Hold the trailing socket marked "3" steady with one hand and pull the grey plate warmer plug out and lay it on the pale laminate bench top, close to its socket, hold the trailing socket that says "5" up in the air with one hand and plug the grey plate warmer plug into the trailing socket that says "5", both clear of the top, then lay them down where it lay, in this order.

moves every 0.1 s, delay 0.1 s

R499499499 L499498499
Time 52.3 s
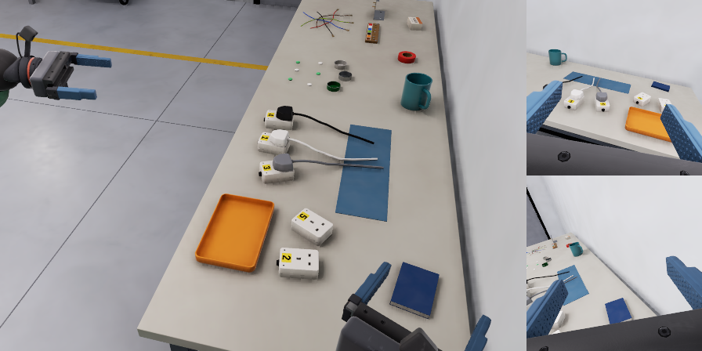C540 R555613336561507579579501439110e484716238 L418619475600507498497509400110e275703466

R499499501500499500500 L501499499
R498500504499498499500 L503501498
R497503511497495498500 L507503498500499501500
R494505520495492497494 L511505499500499502494
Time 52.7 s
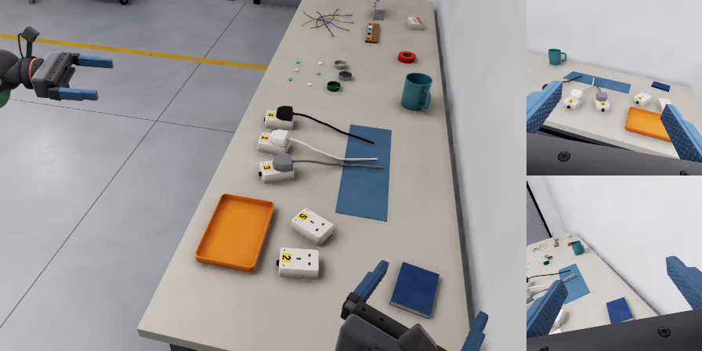C540 R554614338559508580580499441110e484715238 L419620475600507498497509400110e275703466

R492507529494488496500 L516508499499499503500
R490510537492485495495 L521512499499498504490
R489513542490483494500 L525514499499498505500
R487514547489481493495e519484511 L528515499499498505496
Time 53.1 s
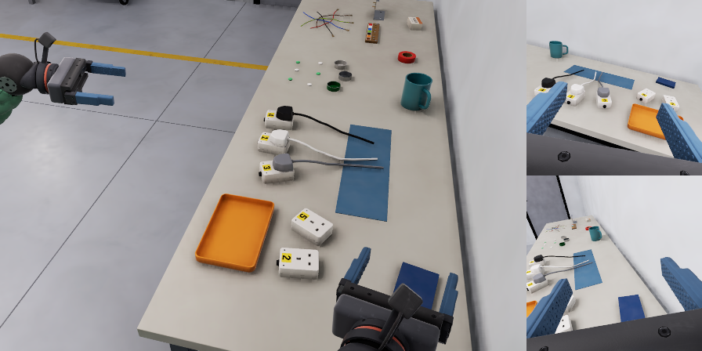C540 R551618352544513589590488457099e488711238 L427624476599512500499507400100e278701470

R486515549489480493500e521484518 L528516499499498505500
R485515550489479493496e523482522 L528516500499498505496
R485514549489479493500e523481526 L528516500499498506500
R485515549488479493495e523481532 L528516499499498506496
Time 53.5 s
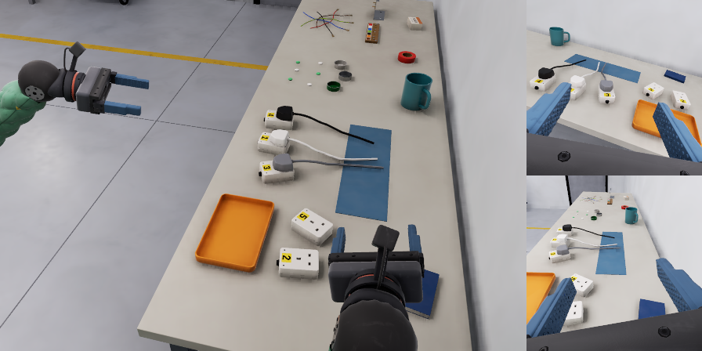C540 R545625373519525595596474488090e497704243 L440632476598520503502506400092e284697477

R486515548488479493500e522481537 L528516499499497505500
R486515547488479493496e521481540 L529516498499497505496
R486514547489479493500e520480543 L529515499499498505500
R486515547489480493496e518479546 L528515499499498505496
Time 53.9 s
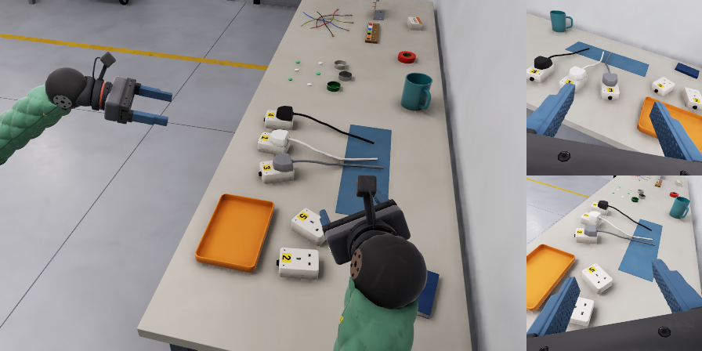C540 R539632394494541591591464522081e506696257 L453640476596528506505504400084e296696482

R487515546488480493500e516478549 L528515499499498505500
R487514545488480493495 L528515498499498506496
R488514544489480493500 L528516498499498506500
R487515545489480493496 L528516498499498505496
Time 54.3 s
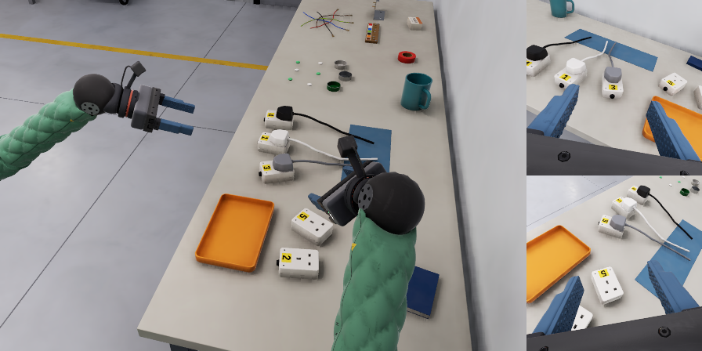C540 R534639415473557577575462554072e513686277 L465647477593536509508503400076e309698484

R488514544489481493500 L528515499499498505500
R488514544488480493500e504470559 L528515499498498505500
R489514544488480493500e500469562 L529516499499497505500
R489514545488480493500 L529516499499497505500
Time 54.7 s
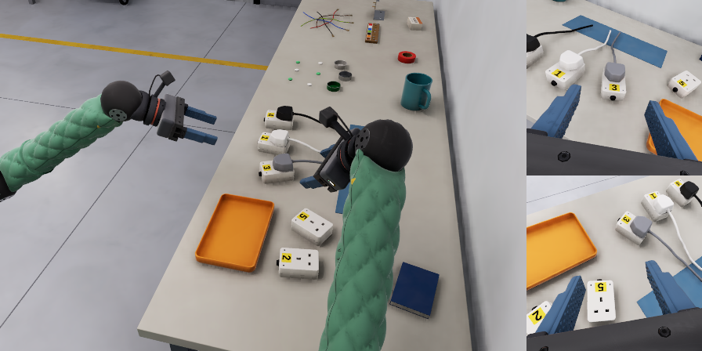C540 R529646435459572556552467579068e516674299 L478654477590542510511501401072e323701484

R490514544489480492500 L528515498499498505500
R490513543489480492500 L527515499499498505500
R489513544489480492500e490448562 L529516498499498506500
R491513544489481492500e485443563 L528515499499498506500
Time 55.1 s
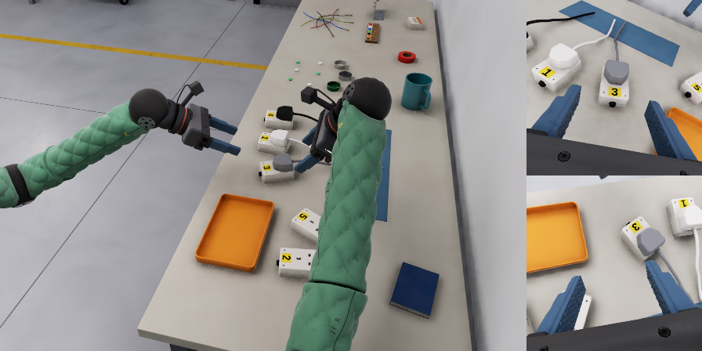C540 R525653455454584529522478595068e514659324 L490662477586550513514501401072e337703482

R493512540490482493500e478444563 L526514498499498505500
R492511539490482493500e466449569 L525513498499498504500
R495508532492485493500 L522511499499498504500
R494507527493488494500 L518509499499498503500
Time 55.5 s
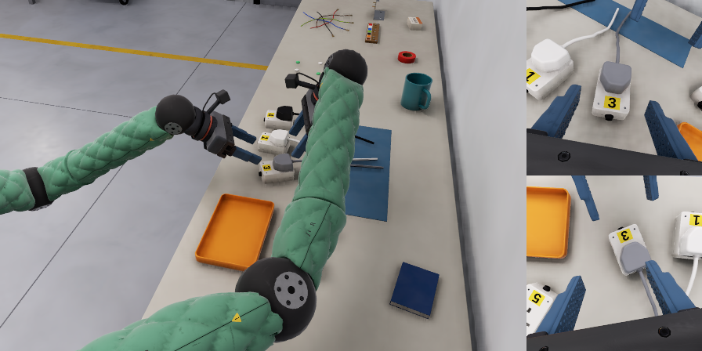C540 R522659472458591504493493600068e507636348 L502669477582556514517500401072e349704480

R496505518495492496500 L512505498500499502500
R497502510497495497500 L507502498500499502500
R499500503499497498500 L504500498
R499499499 L502499498500500500500
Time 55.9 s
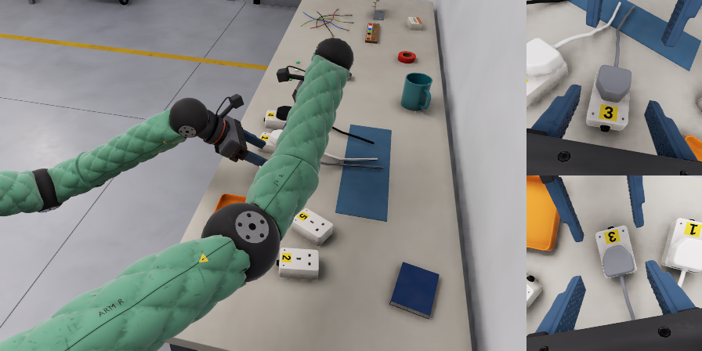C540 R521661480463593493482500598068e494626366 L507672477579559515519500402072e356704479

R499499498
hold
hold
L499499499
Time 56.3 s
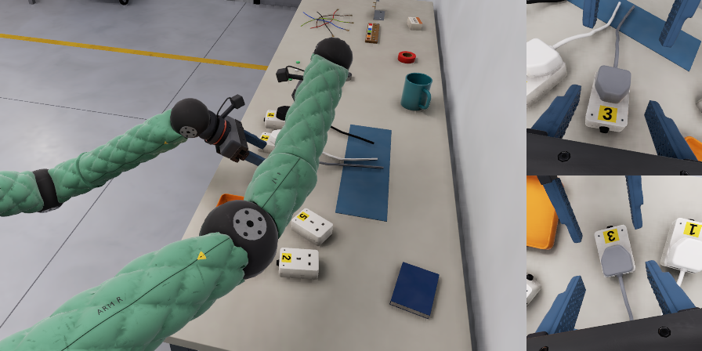C540 R521661480463593493481500598068e493626367 L507672477580559515518500402072e356704479

hold
L499497498
R498498498
L499497498
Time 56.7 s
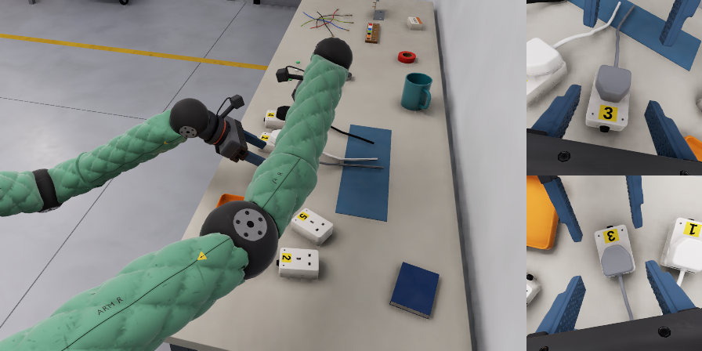C540 R521661480463593493482500598068e493626366 L507672477580559515518500402072e356704479

hold
hold
R498502497 L501502499
R498507497500499500500 L503506499
R497514497 L507511500500499500500
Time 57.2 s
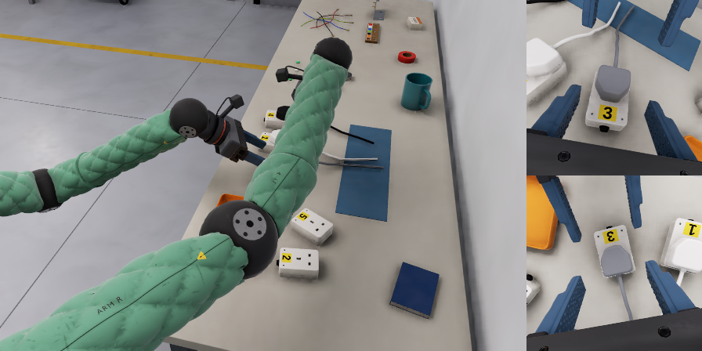C540 R521662480463593493482500598068e493626366 L507672477580559515518500402072e356705479

R496520497 L510516501
R495524496500499501500 L512519501500499500500
R494525496 L514520502
R493521497 L514516502501499500500
